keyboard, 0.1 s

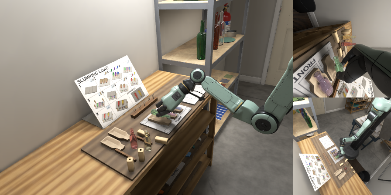R 12 615 893, -59 70 40, -56 0 -83, 13, tips 20 33 148, 21 77 150, 8 54 76, -14 52 67. Base. Camera 697, -5 50 86, 100 10 0

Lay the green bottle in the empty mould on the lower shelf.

> a1 f4 x13
